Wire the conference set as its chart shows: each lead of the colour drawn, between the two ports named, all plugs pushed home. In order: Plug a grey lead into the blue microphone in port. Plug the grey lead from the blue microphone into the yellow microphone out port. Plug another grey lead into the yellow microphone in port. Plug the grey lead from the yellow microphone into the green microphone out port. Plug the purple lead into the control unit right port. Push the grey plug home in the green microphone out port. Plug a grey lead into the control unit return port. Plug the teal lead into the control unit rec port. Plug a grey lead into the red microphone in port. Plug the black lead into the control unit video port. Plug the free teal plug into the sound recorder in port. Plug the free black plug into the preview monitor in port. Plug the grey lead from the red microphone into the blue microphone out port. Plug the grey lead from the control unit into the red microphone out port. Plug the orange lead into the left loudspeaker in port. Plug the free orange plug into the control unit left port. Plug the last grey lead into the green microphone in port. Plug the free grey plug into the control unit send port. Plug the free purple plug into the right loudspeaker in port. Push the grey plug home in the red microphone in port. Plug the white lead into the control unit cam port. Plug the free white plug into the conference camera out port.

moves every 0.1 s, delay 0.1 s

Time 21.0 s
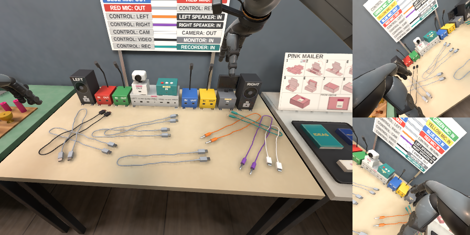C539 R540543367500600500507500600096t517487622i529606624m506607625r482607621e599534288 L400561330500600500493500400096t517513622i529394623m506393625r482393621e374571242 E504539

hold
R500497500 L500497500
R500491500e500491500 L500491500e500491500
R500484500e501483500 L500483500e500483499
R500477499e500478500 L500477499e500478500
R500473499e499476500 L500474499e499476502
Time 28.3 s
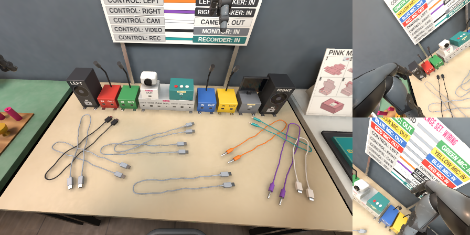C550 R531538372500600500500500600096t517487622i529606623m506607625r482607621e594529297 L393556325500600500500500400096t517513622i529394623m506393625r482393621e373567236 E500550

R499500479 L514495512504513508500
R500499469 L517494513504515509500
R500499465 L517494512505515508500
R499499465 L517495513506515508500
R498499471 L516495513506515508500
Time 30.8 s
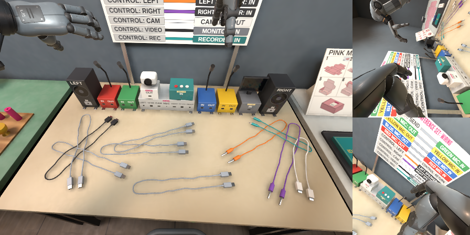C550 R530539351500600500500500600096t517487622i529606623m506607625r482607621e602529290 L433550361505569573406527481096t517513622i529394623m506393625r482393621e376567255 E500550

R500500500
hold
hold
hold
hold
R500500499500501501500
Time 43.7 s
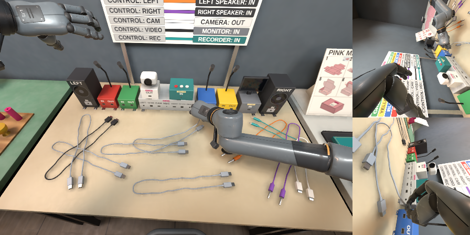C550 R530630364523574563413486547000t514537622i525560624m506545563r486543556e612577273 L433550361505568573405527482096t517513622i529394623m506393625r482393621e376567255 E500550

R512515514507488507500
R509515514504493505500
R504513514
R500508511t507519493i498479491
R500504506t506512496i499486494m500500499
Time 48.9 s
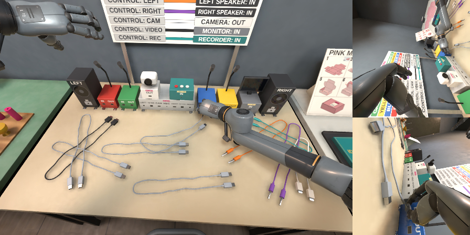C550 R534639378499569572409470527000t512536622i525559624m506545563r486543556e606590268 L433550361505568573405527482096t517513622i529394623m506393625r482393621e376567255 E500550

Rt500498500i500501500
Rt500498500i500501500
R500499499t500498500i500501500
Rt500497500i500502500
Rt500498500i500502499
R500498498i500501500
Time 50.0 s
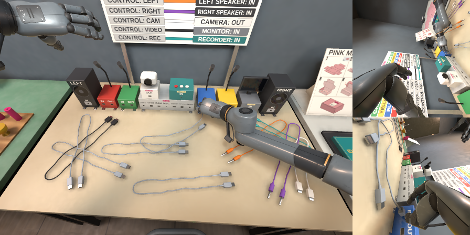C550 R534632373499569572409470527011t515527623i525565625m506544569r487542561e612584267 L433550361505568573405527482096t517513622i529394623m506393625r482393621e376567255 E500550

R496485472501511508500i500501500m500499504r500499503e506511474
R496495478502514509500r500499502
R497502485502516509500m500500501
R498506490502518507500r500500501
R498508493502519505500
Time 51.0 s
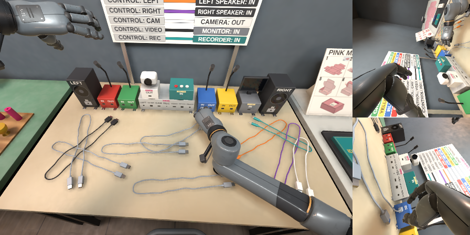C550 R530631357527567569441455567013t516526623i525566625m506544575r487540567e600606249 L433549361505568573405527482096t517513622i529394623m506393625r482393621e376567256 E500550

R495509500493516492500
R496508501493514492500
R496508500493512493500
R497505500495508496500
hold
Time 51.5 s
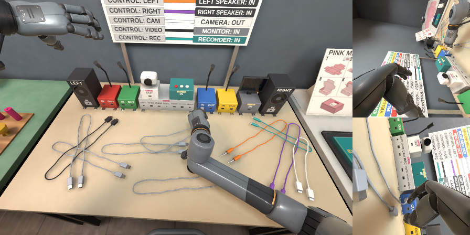C550 R529635356554568550457471586013t516526623i525566625m506544575r487540567e585614256 L433550361505568573405527482096t517513622i529394623m506393625r482393621e376567255 E500550

hold
R501500500500501500500
hold
hold
R500501500
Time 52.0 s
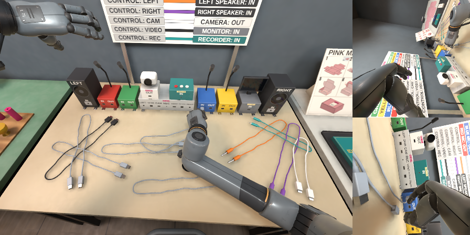C550 R529636356556568547460473588013t516526623i525566625m506544575r487540567e582614257 L433550361505568573405527482096t517513622i529394623m506393625r482393621e376567256 E500550

R500506501
R501513501
R501515502500501500500
R500515502
R500513501
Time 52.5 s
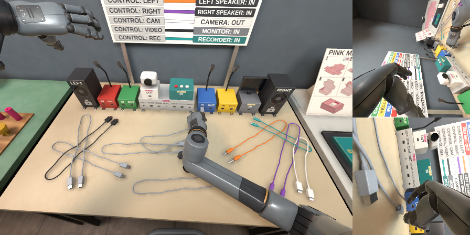C550 R529640357557568546461473588013t516526623i525566625m506544575r487540567e582615257 L433550361505568573405527482096t517513622i529394623m506393625r482393621e376567256 E500550

R500511499
R500507499
R500505500
hold
R501504501t503499501
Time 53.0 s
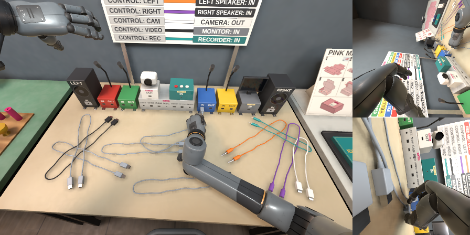C550 R529645357557568546461473588012t514527623i525566625m506544575r487540567e581615257 L433550362505568573405527482096t517513622i529394623m506393625r482393621e376567256 E500550

Rt503501501i500498501
Rt503504500i500496500
Rt503505500i500495500
Rt503505500i499494499
Rt503504500i500495500
Rt503504500i500495500
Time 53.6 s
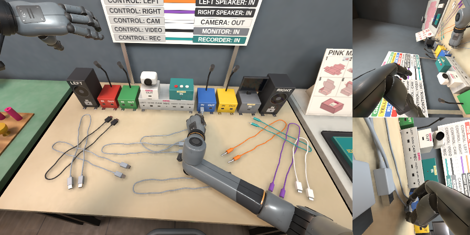C550 R529645357557568546461473588005t514531623i525561625m506544575r487540567e581615257 L433550361505568573405527482096t517513622i529394623m506393625r482393621e376567256 E500550

Ri500496499
Rt504515496i499485494m500500498r500500498
Rt505525491i498476489m500500497r500500497
Rt506528489i498474487m500500497
Rm500500497r500500497
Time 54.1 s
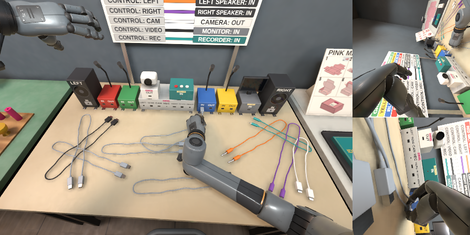C550 R529645357557568546461473588001t513534623i524558625m506544573r487540565e581615257 L433550361505568573405527482096t517513622i529394623m506393625r482393621e376567256 E500550

Rm500500497r500500497
Rm500500497r500500497
Rt508525490m500500497r500500497
hold
R501499500m500500497r500501497
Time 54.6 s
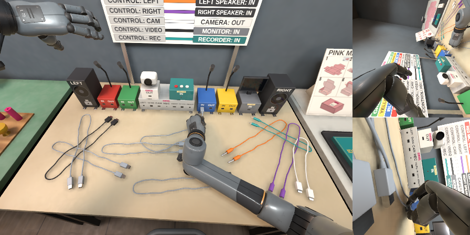C550 R529645357557568546461473588000t511535622i524558624m506544568r487540561e581615257 L433550361505568573405527482096t517513622i529394623m506393625r482393621e376567256 E500550

R501490500
R502478500500499500500t509522492i498477489m500500497r500501498e506496504
R504466500500496500500t508515496i499484494m500500497r500501498e512493505
R509459501500493499500t508511498i499488496m500501498e518491502
R518461502500489499500r500501499e531485497
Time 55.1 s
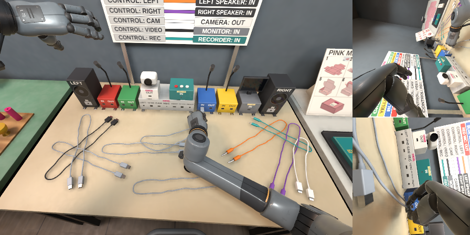C550 R530637357555568548459473587000t510535622i524558625m506544564r487542557e584613257 L433550361505568573405527482096t517513622i529394623m506393625r482393621e376567255 E500550

R526467502500484500500t507515496i499485494
R530476502500481500500t505518494i498482492
R530483503501481500500t505521492i498479490
R530491503501481500500t505523491i498477489
R530497504500481499500t507525490i498475488
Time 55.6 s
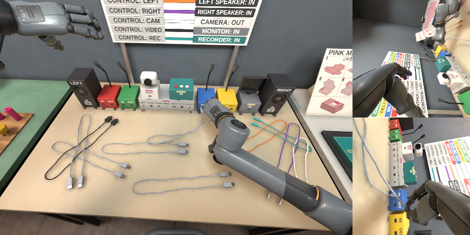C550 R543621359540568562435473571000t512535623i524558625m506545563r486543556e605600252 L433550361505568573405527482096t517513622i529394623m506393625r482393621e376567256 E500550

R532506505500480500500t508526489i498474487
R533514505500480500500t509525490
R535521506500481500500
R533525508500483500500
R527528511499486500500
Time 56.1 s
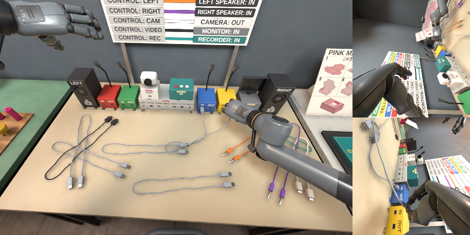C550 R560625362515568572414473543000t509536622i524557625m506545563r486543556e620582244 L433550361505568573405527482096t517513622i529394623m506393625r482393621e376567256 E500550

R518526515499490500500t510522492i498477489
R509521516t510518494i498480491
R502515513t509511497i499487495
R500510509500500500500t509510497i499488495
R501505505
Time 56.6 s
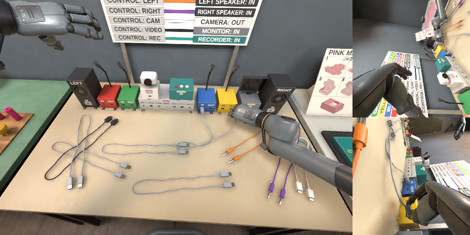C550 R568637369504568573408473530000t511535623i524558625m506545563r486543556e619582250 L433550361505568573405527482096t517513622i529394623m506393625r482393621e376567255 E500550

R500502502t505513496
hold
R500500500
hold
hold
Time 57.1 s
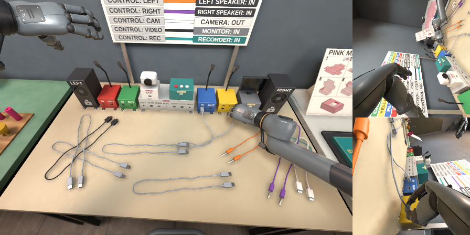C550 R568639370504568573408473530001t514534623i525558625m506545563r486543556e618583251 L433550361505568573405527482096t517513622i529394623m506393625r482393621e376567255 E500550

R501502502499500505500
R502504504499500508500
R502503505500501505500
R501501505500501502500t503513496
R500500506
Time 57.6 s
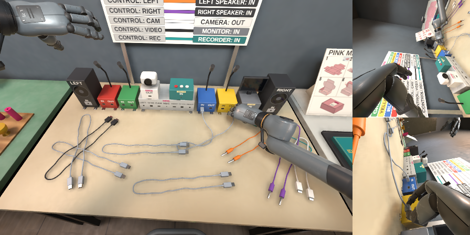C550 R569640372499569573411467531001t513534623i525558625m506545563r486543556e617585252 L433550361505568573405527482096t517513622i529394623m506393625r482393621e376567255 E500550

R499500506
R500500505
Rt504514496i499486495
Rt504517495i499484494
Rt504519493i498481492
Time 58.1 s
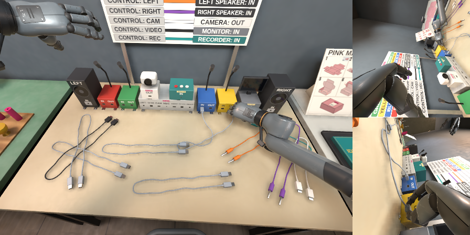C550 R569640374499569573411466531001t513534623i524558625m506545563r486543556e616585254 L433550361505568573405527482096t517513622i529394623m506393625r482393621e376567256 E500550

Rt504522492i498479490
Rt505524491i498477489
R500500503t506526489i498475487
Rt507526490
Rt508528488i498473486
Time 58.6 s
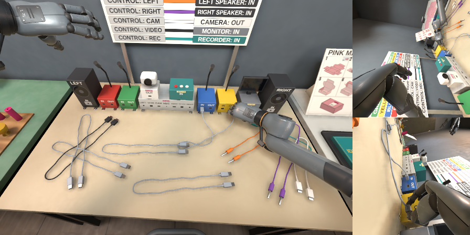C550 R569640374499569572411466531000t511535622i524557624m506545563r486543556e616586254 L433550361505568573405527482096t517513622i529394623m506393625r482393621e376567256 E500550

R500500502500499502500t508530487i498472485
R500500502500499504500t508531487
R500500504501500503500
R499501507
R499501508
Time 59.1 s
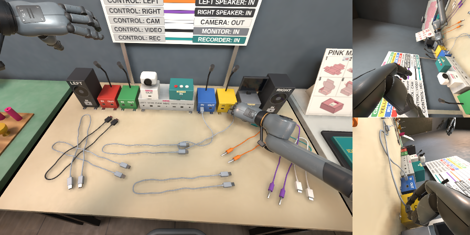C550 R569640374496569573412463531000t510535622i524556624m506545563r486543556e616587254 L433550362505568573405527482096t517513622i529394623m506393625r482393621e376567256 E500550

R498501509 L499501501
R498502511
R499502512
R499502513t510531486i498472484 L499502503
R499503514
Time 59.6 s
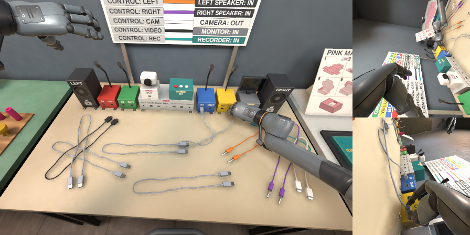C550 R569640377496568573413462531000t510534623i524555624m506545563r486543556e615587256 L433549361505568573405527482096t517513622i529394623m506393625r482393621e376567257 E500550

R500503514
R501503514500500500500
hold
R501503512
R501501508
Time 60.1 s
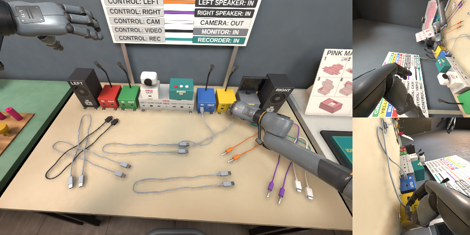C550 R568640378495569573413462531000t509532623i524553623m506545563r486543556e615587258 L433549361505568573405527482096t517513622i529394623m506393625r482393621e376568257 E500550

R501498504i498476486
R501498502 L500502505
R501499500 L501501503
hold
R500499501
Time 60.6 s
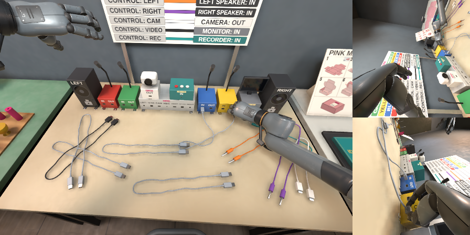C550 R569640375496569573413462531000t509532623i524553623m506545563r486543556e615587254 L433550361505568573405527482096t517513622i529394623m506393625r482393621e376567256 E500550

R501499501 L501500500
L501500501
hold
Rt512534486i498474485
R499499500500500500500i498473484
R498500500t512534485
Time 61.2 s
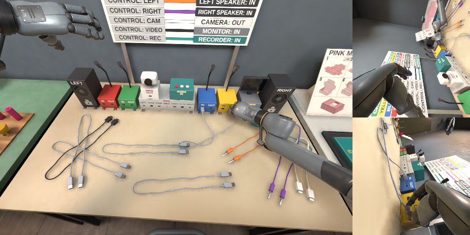C550 R569640375496569573413462531000t509533623i524554623m506545563r486543556e615587254 L434550362505568573405527482096t517513622i529394623m506393625r482393621e376567256 E500550

R497501503i498472483 L499500499
R498501505
R499501506
R499502509 L499501501
R499502510 L499501502
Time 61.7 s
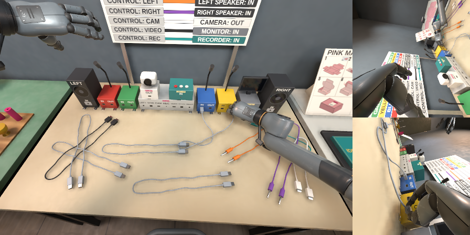C550 R568640377496569573413462531000t509533623i524553623m506545563r486543556e615587256 L433549361505568573405527482096t517513622i529394623m506393625r482393621e376567256 E500550

R499503512
R499503514500499500500 L499502504
R500503515t512536485i498474485
R500504515 L499503505
R500504513500500500500
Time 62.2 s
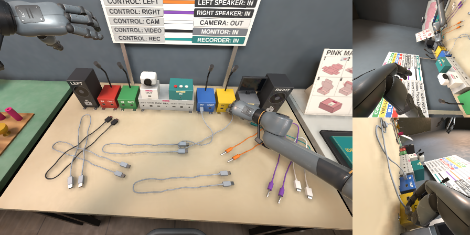C550 R568640379495569573413461530001t509531623i524552622m506545563r486543556e614587259 L433549362505568573405527482096t517513622i529394623m506393625r482393621e376568257 E500550

hold
R501504511
R501501506
R500499501 L500503506
R500499499 L501502504
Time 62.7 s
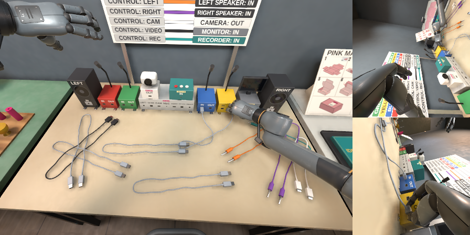C550 R568640378495569572413461531001t509532623i524552623m506545563r486543556e614587258 L433549361505568573405527482096t517513622i529394623m506393625r482393621e376568256 E500550

R500499498
hold
R500499499501500500500 L500500500
Ri498473483 L501500501
hold
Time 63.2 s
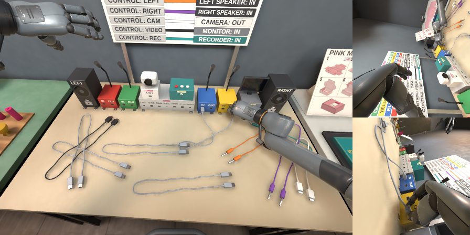C550 R568640376495568573413461531000t508533623i524553623m506545563r486543556e615587255 L433550361505568573405527482096t517513622i529394623m506393625r482393621e376567255 E500550

hold
Rt509526491i498478488
Rt503509498i499492497
R500499499t500499500i500501500
R499499499 L499499498
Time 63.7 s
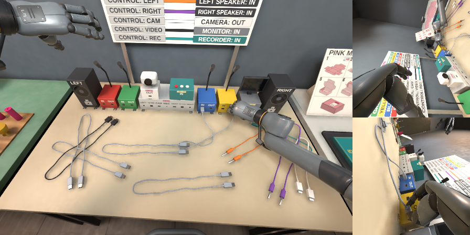C550 R568640376495568573413461531001t507532623i524554624m506545563r486543556e615587255 L434550362505568573405527482096t517513622i529394623m506393625r482393621e376567256 E500550

Rt500499500i500502500
Rt501499500i500502500
Rt502495500i500506500m500500502r500499502
Rt507495500i501508500m500499506r500499505
Rt507497501m500500506r500497506
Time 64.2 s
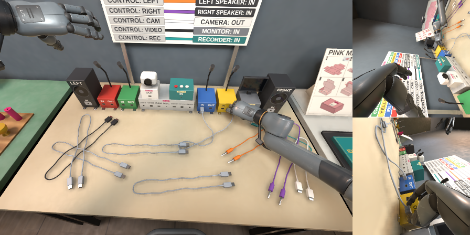C550 R568639376495568573413461531008t509528623i525559624m506545564r487542557e615587255 L433550361505568573405527482096t517513622i529394623m506393625r482393621e376567255 E500550

Rt506500500i500504501m500500506r500498506 L500500500
R501499499m500500505r500499505
R500493495t502502500m500499505r500500504
R499484489
R498476482
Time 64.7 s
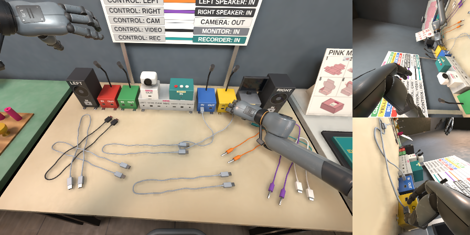C550 R568637375495568573413461531011t516526623i525565625m506544574r487540566e616587254 L433550361505568573405527482096t517513622i529394623m506393625r482393621e376567255 E500550

R497471477t501501500m500500501
R491473474499505499500
R484478475499512499500
R479484481499516499500
R477490487499517499500
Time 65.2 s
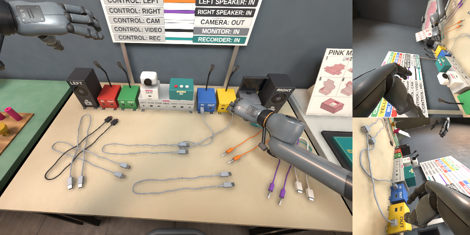C550 R563625362504569572417462541010t517527624i525565625m506544575r487540566e621582242 L433550361505568573405527482096t517513622i529394623m506393625r482393621e376567256 E500550

R477494489499518499500
R477495490498519499500e479532499
R477495491498519499500 L500500500
R477495490498518499500
R477496490498518500500
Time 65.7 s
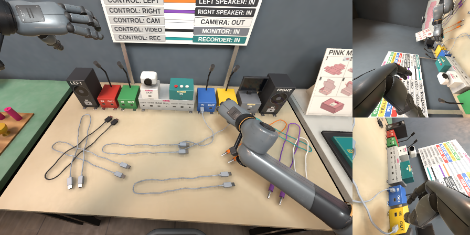C550 R550621356529571564435466568010t517527624i525565625m506544575r487540566e610598240 L433550361505568573405527482096t517513622i529394623m506393625r482393621e376567256 E500550

R476497490498518500500
R476498490497518500500
R476499490497518500500
R476500491497518500500
R475501490497518500500
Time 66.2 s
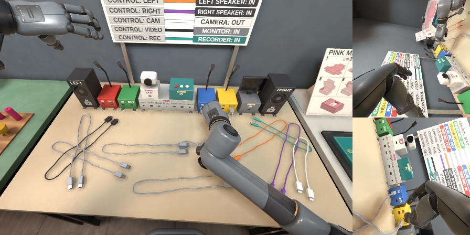C550 R538620350548574548461469587010t517527624i525565625m506544575r487540566e591613247 L433550361505568573405527481096t517513622i529394623m506393625r482393621e376567256 E500550

R475501490497518500500
R475502490497518500500
R473503489497518501500e457504517
R473504489498518501500
R474506490498518501500
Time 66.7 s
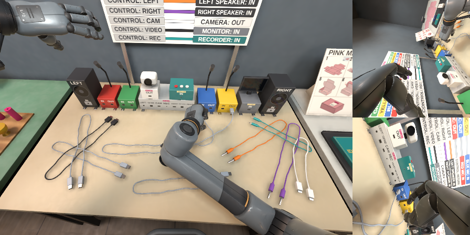C550 R524621344560576526493473596010t517527624i525565625m506544575r487540566e567619256 L433550361505568573405527481096t517513622i529394623m506393625r482393621e376567256 E500550

R474508490497517501500
R473511489497517501500e461495511
R473516489498516501500e470492514
R478521491498512501500e482492514
R485525493499508501500e489495507
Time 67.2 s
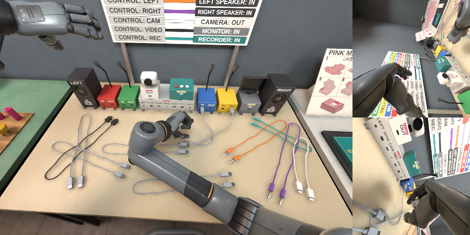C550 R510627337564577504524476594010t517527624i525565625m506544575r487540566e546617263 L433550361505568573405527481096t517513622i529394623m506393625r482393621e376567256 E500550

R491522495499505501500e492498500
R494516497e495499499
R496509499500501501500
R499504500
R500501500
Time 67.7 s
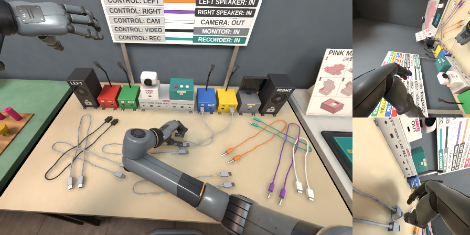C550 R506636335563578499531477592010t517527624i525565625m506544575r487540566e542616264 L433550361505568573405527482096t517513622i529394623m506393625r482393621e376567255 E500550

hold
hold
R501506499500499500500e506500503
R502512499e510500505
R503514500500499500500e508501502
R503513500e505502499
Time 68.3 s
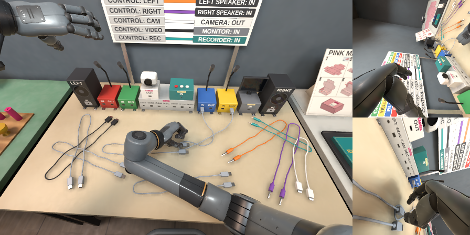C550 R506639335563578499530477592010t517527624i525565625m506544575r487540566e544616265 L433550361505568573405527482096t517513622i529394623m506393625r482393621e376567256 E500550

R501511500
R500509500500499500500
R499507500
R501506500
hold
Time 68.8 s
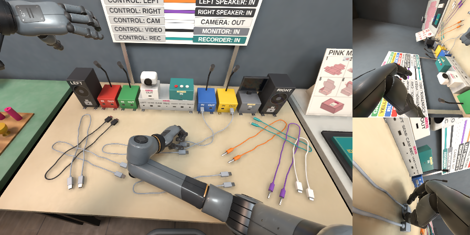C550 R507644335563577500529477593009t515529623i525565625m506544575r487540566e545616265 L433550361505568573405527482096t517513622i529394623m506393625r482393621e376567256 E500550

R502504500t503501501i500498500
Rt503503501i500495500
Rt503503501
Rt503505500i500495500
Rt503506500i500495500
